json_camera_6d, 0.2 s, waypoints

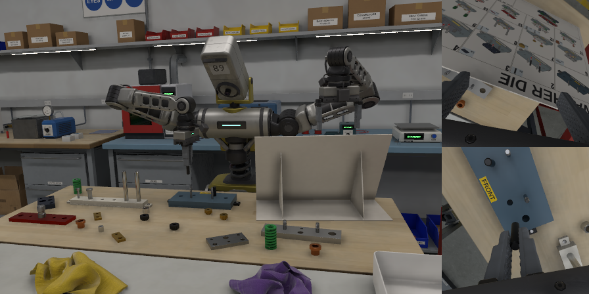R -121 55 1400, 3 98 19, -41 19 -89, 11. L 367 -68 1193, 4 98 19, 100 -6 7, 110. Base. Camera 467, -4 -98 -19
{"right": {"position": [-0.121, 0.055, 1.400], "rotation": [0.912, 0.055, -0.407, -0.410, 0.186, -0.893], "gripper": 0.011}, "left": {"position": [0.367, -0.068, 1.193], "rotation": [-0.079, -0.183, 0.980, 0.996, -0.055, 0.070], "gripper": 0.110}, "base": [0.000, 0.000, 0.000]}

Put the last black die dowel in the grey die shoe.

{"right": {"position": [-0.104, 0.101, 1.409], "rotation": [0.911, 0.043, -0.410, -0.410, 0.188, -0.893], "gripper": 0.000}, "left": {"position": [0.367, -0.068, 1.193], "rotation": [-0.079, -0.183, 0.980, 0.996, -0.055, 0.070], "gripper": 0.110}, "base": [0.000, 0.000, 0.000]}
